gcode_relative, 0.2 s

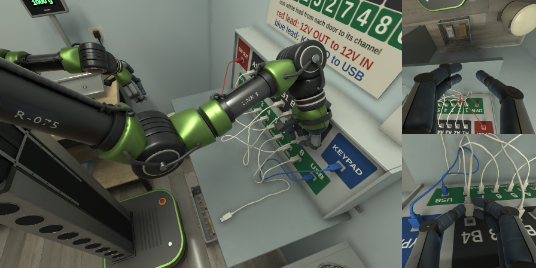R 674 -182 215, 23 9 -97, -7 99 7, 10, tips 0 -14 145, 12 14 146, -12 14 146. L 254 260 164, 37 -8 -93, 21 98 0, 24, tips 0 21 146, 12 -20 146, -12 -20 146. Base. Camera 319 -429 657, 16 63 -76, 95 -30 -5

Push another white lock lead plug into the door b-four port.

T1 G91 G1 X1.0 Y0.1 Z-0.2 A0.0 B0.2 C-0.2 S0.0
T2 G91 G1 X0.0 Y0.0 Z0.0 A0.0 B0.0 C0.0 S24.1
